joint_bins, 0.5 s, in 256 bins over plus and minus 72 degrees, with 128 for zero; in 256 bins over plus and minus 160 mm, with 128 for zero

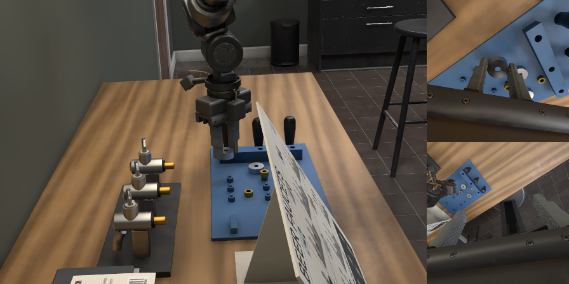R joints 150 -9 -132 96 -29 54 -157, 457 19 511, 0 0 -100, 0 -100 0, 110. L joints 78 40 -114 102 -60 -16 124, 451 299 69, 0 0 -100, -43 -90 0, 32. Torso joints 905. Camera 67 1291 552, 35 -85 -40, -93 -36 -5

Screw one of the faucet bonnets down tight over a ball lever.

128 128 128 128 128 128 128 255 139 151 133 123 119 142 137 0 128
